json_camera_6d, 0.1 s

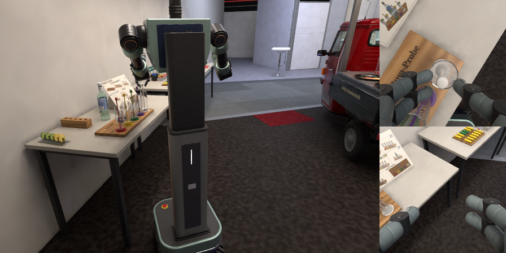R 28 -582 1769, -37 35 86, 86 -21 46, 57, tips 0 -38 145, 12 37 146, -12 36 146. L -384 -338 1856, -6 77 64, 96 -13 25, 24, tips 0 21 146, 12 -20 147, -12 -20 147. Base. Camera 1430, -2 -93 -38
{"right": {"position": [0.028, -0.582, 1.769], "rotation": [-0.339, -0.913, 0.229, 0.864, -0.206, 0.459], "gripper": 0.057, "thumb": [0.000, -0.038, 0.145], "index": [0.012, 0.037, 0.146], "middle": [-0.012, 0.036, 0.146]}, "left": {"position": [-0.384, -0.338, 1.856], "rotation": [-0.278, -0.630, 0.725, 0.958, -0.132, 0.254], "gripper": 0.024, "thumb": [0.000, 0.021, 0.146], "index": [0.012, -0.020, 0.147], "middle": [-0.012, -0.020, 0.147]}, "base": [0.000, 0.000, 0.000]}

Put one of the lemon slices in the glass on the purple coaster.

{"right": {"position": [0.028, -0.582, 1.770], "rotation": [-0.340, -0.912, 0.229, 0.864, -0.207, 0.458], "gripper": 0.058, "thumb": [0.000, -0.038, 0.145], "index": [0.012, 0.037, 0.146], "middle": [-0.012, 0.037, 0.146]}, "left": {"position": [-0.384, -0.341, 1.853], "rotation": [-0.278, -0.630, 0.725, 0.958, -0.132, 0.254], "gripper": 0.024, "thumb": [0.000, 0.021, 0.146], "index": [0.012, -0.020, 0.147], "middle": [-0.012, -0.019, 0.147]}, "base": [0.000, 0.000, 0.000]}
